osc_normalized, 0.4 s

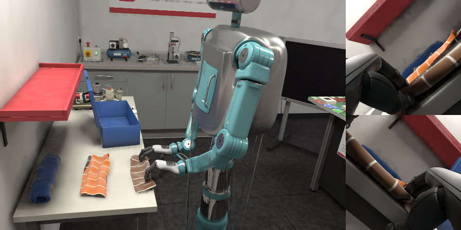R 350 -75 -4, 67 2 -74, 74 2 67, 50, tips 15 15 125, 21 80 125, 4 79 125. L 360 103 24, 67 -3 -74, -74 3 -67, 0, tips 15 -39 124, 21 -53 125, 5 -53 125. Base. Camera 512 1192 768, -20 -91 -37, -98 19 6

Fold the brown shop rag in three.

[-0.001, -0.001, -0.010, 0.000, 0.000, 0.000, -0.04, 0.000, 0.000, 0.000, 0.000, 0.000, 0.000, 0.000, 0.000, 0.000, 0.000, 0.000, 0.000, 0.000, 0.000, 0.000, 1.00, 0.000, 0.000, 0.000, 0.000, 0.000, 0.000, 0.000, 0.000, 0.000, 0.000, 0.000, 0.000]
